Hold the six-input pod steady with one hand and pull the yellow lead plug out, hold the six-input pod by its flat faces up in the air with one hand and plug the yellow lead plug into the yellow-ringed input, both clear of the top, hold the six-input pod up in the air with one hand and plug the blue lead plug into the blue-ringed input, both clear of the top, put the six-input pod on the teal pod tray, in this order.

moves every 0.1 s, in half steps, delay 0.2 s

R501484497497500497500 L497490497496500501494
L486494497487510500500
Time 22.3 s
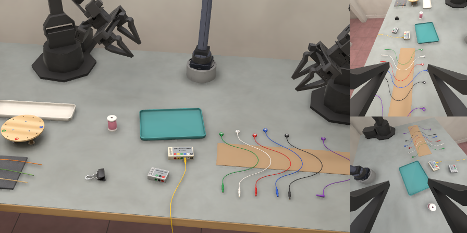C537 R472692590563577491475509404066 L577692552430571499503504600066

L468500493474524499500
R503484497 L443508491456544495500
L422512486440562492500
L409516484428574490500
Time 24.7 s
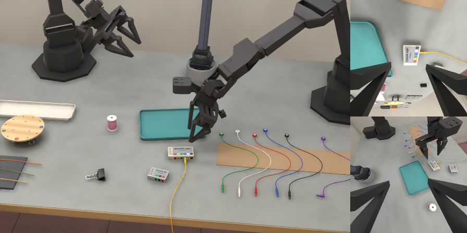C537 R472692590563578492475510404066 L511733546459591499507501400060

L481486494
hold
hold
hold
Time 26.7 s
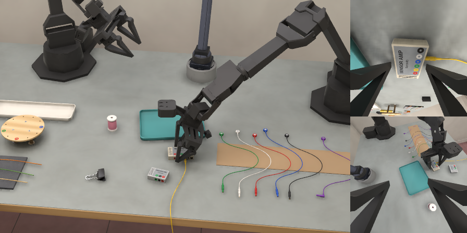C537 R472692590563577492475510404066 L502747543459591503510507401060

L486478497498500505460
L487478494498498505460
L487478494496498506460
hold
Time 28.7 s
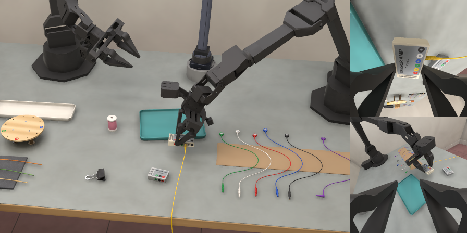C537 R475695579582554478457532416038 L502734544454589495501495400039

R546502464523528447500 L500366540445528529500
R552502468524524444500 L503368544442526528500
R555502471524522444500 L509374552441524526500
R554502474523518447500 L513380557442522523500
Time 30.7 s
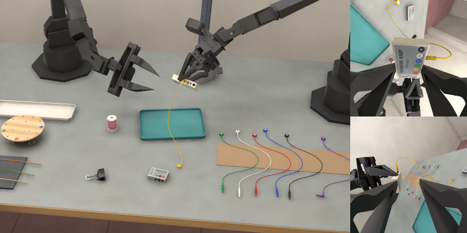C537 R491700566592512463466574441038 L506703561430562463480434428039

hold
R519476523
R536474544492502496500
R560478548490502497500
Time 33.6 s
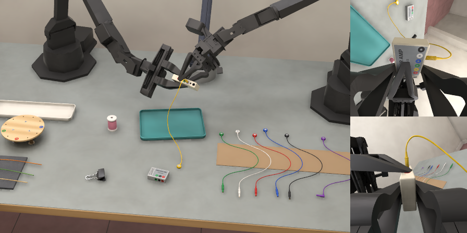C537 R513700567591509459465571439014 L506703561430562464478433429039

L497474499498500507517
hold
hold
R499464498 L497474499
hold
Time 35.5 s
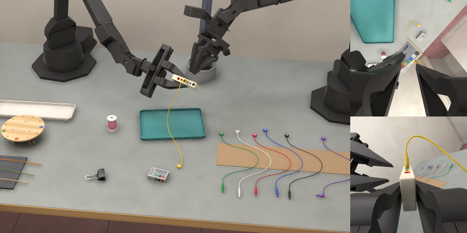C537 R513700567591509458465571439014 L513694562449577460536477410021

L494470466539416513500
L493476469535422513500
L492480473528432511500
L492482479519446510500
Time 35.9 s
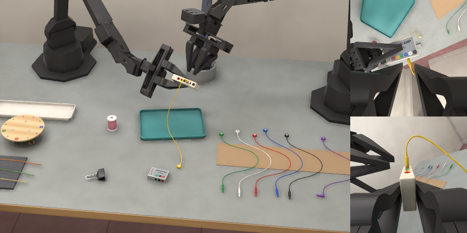C537 R513700567591509458465571439014 L512692558465585460578503437020

L493484486512462509500
L495482491507476508500
L495480493
hold
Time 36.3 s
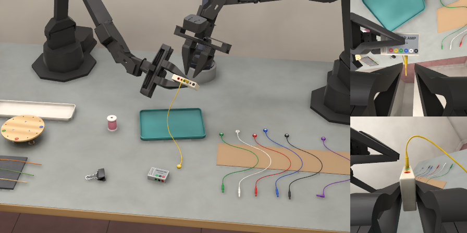C537 R513700567591509458465571439014 L512693556473588461590509458020

hold
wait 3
L489492498496500506500
L481502501493500505500
L478508499491502505500
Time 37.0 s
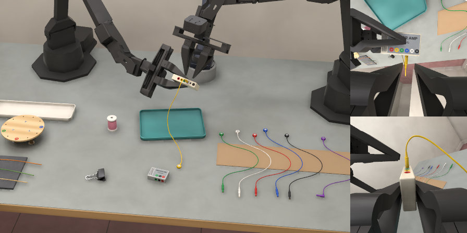C537 R513700567591509458465571439014 L512693556474588461591510461020

L481508501493502505496
L487502500495502504500
L493498498
hold
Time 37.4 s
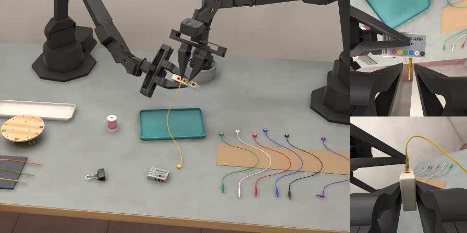C537 R513700567591509458465571439014 L509696555473587459591510460016

hold
hold
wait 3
L498488501497500503484
hold
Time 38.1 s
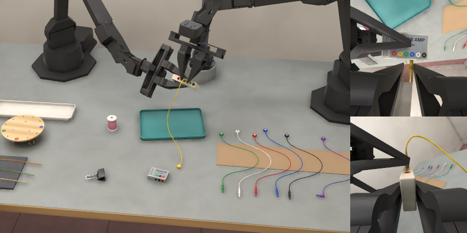C537 R513700567591509458465571439014 L509697555473587458591510460016

hold
hold
hold
hold
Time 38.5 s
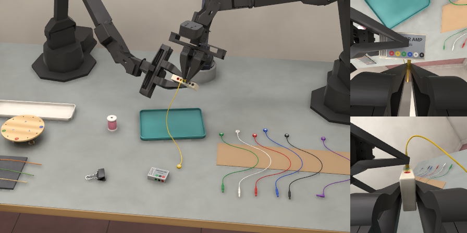C537 R513700567590509458465571439014 L509697554473586458591509461004

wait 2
R506468504494498496500 L499478492496500506500
R509472507 L502470476492498507500
R510474511495496498500 L505464466491496510500
R515476518495494498500 L510460458491494510500
R519480523493492498500 L514456450489492510500
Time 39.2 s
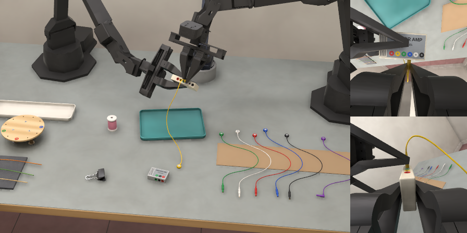C537 R512700567590509458465571439014 L509697554473586457591509460004

R523480528 L517450443489490510500
R527482533494490500500 L521448437487490511500
R530484536 L520444433
R527480533 L506440440491492510500
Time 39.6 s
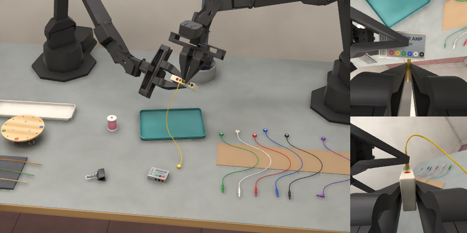C537 R512700566590509457464571439014 L508696553472585456591509460004

R522476526495492498500 L489436453494494507500
R512470515496496495500 L474448475500498504500
R493466492497502492500 L458474518503506501500
R485464482497504492500 L461492538504510500500
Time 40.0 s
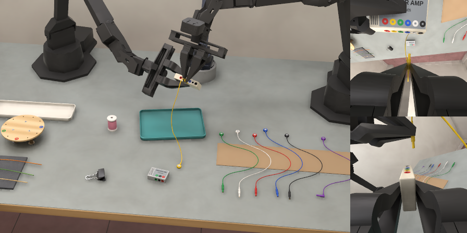C537 R515701570591510461465570437014 L509692547472584453592510463004

R485464482497506491500 L474500539504508500500
R490464484 L490488531503506503500
R495464491 L501474519500504506500
L504468511498502507500
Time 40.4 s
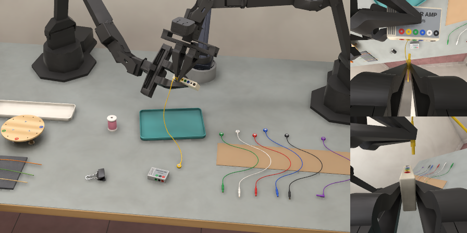C537 R513700568591509459465571439014 L504693552473586457591509459004

hold
hold
hold
hold
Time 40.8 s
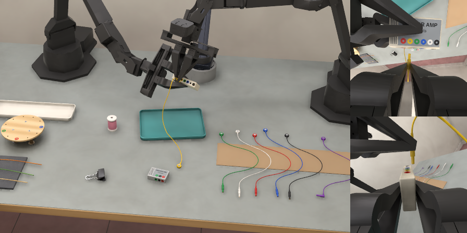C537 R513700567591509458465571439014 L504695553473587458591508459004

hold
hold
hold
R495472491499504496500 L501466504499498509500
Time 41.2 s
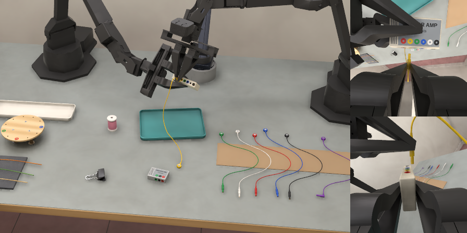C537 R513700567591509458465571439014 L504694553473587458591508459004

R493476488501506497500 L501472504501496508500
R493474488502506495500 L502474506502498506500
R497468491 L502474506
R497464492499502492500
L499472503
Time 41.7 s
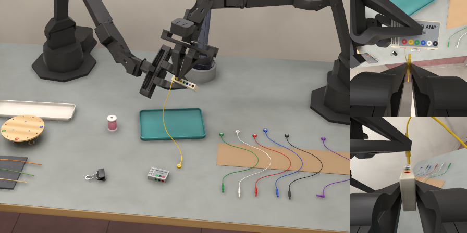C537 R513701567590511457463572441014 L504695553473587459591509460004

hold
hold
hold
hold
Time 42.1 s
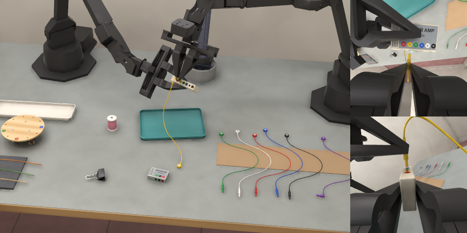C537 R513701567590511457463573442014 L504695554474587459591509460004

hold
R500462494493500494500 L497472503500502506500
R500460494493500492500 L498472507500504506500
R499458492494502489500 L498474511502506506500
R496454489497502486500 L499476513501506504500
R493452486497504486500 L499478515501506504500
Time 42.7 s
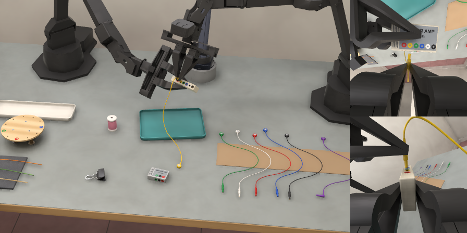C537 R513701567590511457464573442014 L504695554474588460591509460004

R489454483 L499480520501504504500
R489454481
R489456483495504491500
hold
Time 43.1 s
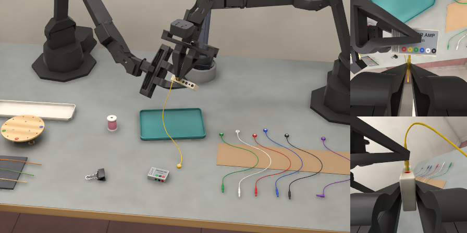C537 R513700566590509457465575443014 L504695555474588461590509458004

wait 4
R485454478495506491500 L496480525502504506500
R478452470494508489500 L495482534
R467446457493512488500 L494486553504508505500
R453438441493518486500 L491492574507510502500
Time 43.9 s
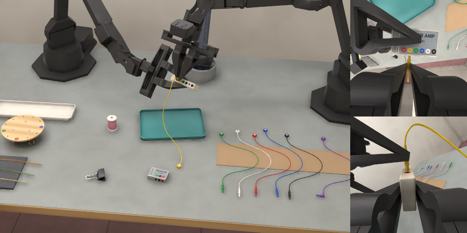C537 R513700566590509457465575443014 L504696555474588462590509458004

R434430424492522484500 L488500594510514498500
R417424409494528483500 L484508612514518497500
R412424407494528483500 L483508615
R416428411 L480504608
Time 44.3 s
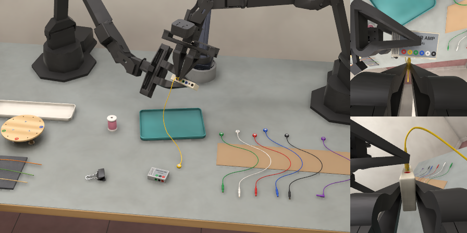C537 R513700566590508457466575443014 L505696556474589462591509459004

R435438432493520488500 L482496585509514501500
R456448455494514489500 L483486559503510503500
R471454472493508492500 L487480539500506506500
R484460487493504494500 L491474521498504507500
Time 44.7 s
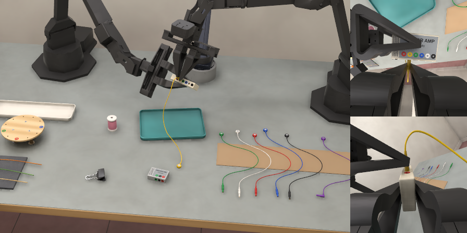C537 R513700566590508457466575443014 L505696556474589462591509459004

R494466496494502496500 L493472505496502508500
R502470506495498498500 L495470493
R503470508 L496470489496500506500
hold
L498470488
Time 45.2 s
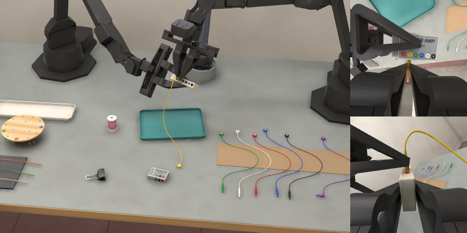C537 R512699566590508457466575443014 L505696556473589462590509458004

L498470488495500508500
hold
hold
hold
hold
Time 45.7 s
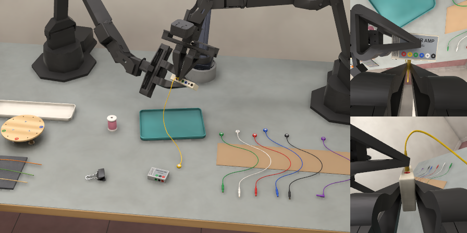C537 R512699566590508457466575443014 L504696556474589462590509458004

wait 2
R501468504494500496500 L498470494
R498466501 L497470497498500507515
R497466499493500494500
L495470498
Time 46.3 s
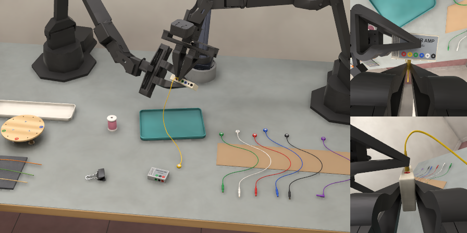C537 R512699566590508457466575443014 L504696556473588462590509458005

hold
R497466499 L497468499
L503452508
L511430517498502505500
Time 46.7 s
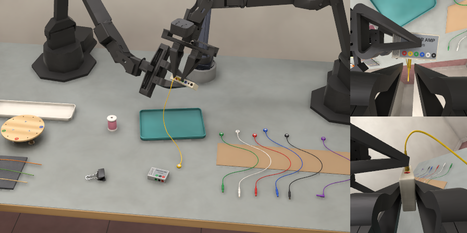C537 R512699566590508457466575443014 L504695556473588462590510458019

L531402521496512501500
L555380516495524498500
L579376490491546488500
L601390461491564480500
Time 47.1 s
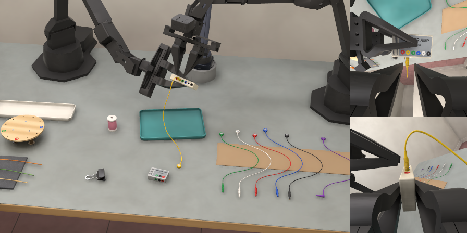C537 R512699566590508457466575443014 L508690558476590463588505454019

L616422427490576474500
L624452410491580469500
L625478405493582469500
L622494408495584470500
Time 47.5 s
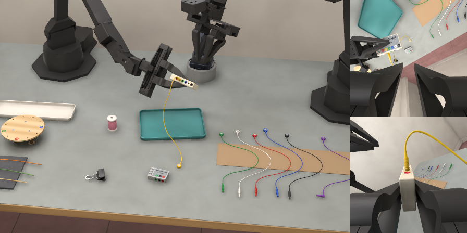C537 R512699566590508457466575443014 L521680552476592468566491425019

L620506409497586474500
L617516408497588475500
L610528411496588478500
L601538414497590480500
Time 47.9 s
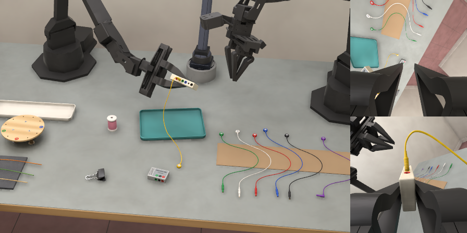C537 R512699566590508457466575443014 L539683537482596478518481404019

L588554421498590482500
L577572427500590483500
L565598433502590482500
L556612443505592483500
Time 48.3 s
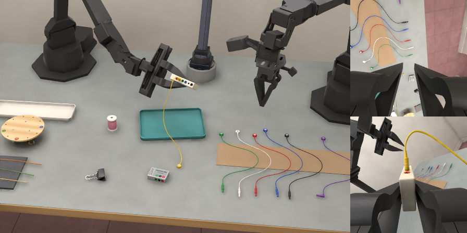C537 R512699566590508457466575443014 L555691523486598486464481408019

L545622456506592487500
L538628465507592489500
L530632472507592491500
L523632477508590493500
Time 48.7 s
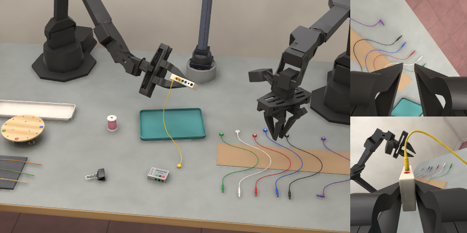C537 R512699566590508457466575443014 L564713514491600497417491445019

L515620482507580495500
L510602488508566497500
L505574492504546500500
L504552494503528501500
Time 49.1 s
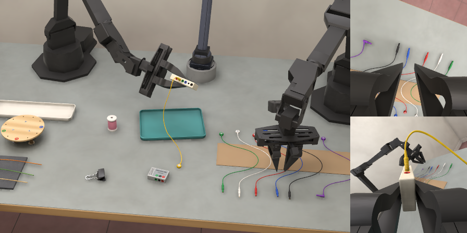C537 R512699566590508457466575443014 L567732511496600504401496486019

L502530493
L502516493
L502504493
hold
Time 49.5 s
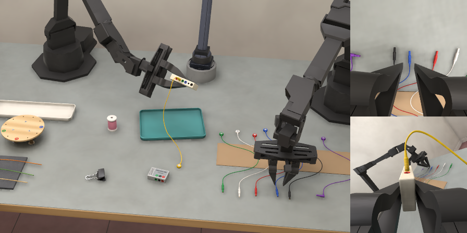C537 R512699566590508457466575443014 L568742511497600507400497502019

hold
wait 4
L496498495499492503500
L490504495501484504500
L490510495501484504500
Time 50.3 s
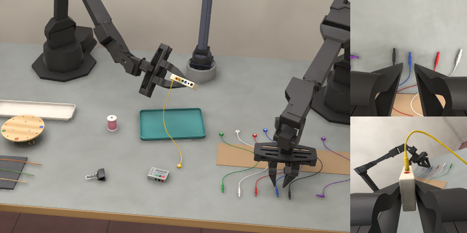C537 R512699566590508457466575443014 L568742511497600508400497502019

L492512495501488502500
L495514493501494502500
L498516494500498500500
L498510494
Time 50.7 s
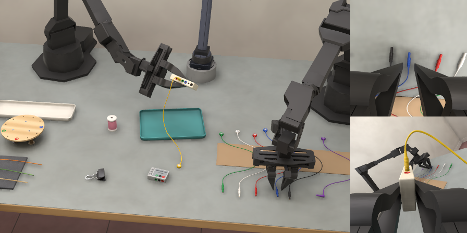C537 R512699566590508457466575443014 L567746511496599510400497495019

hold
L499504492498500501480
hold
L497504492
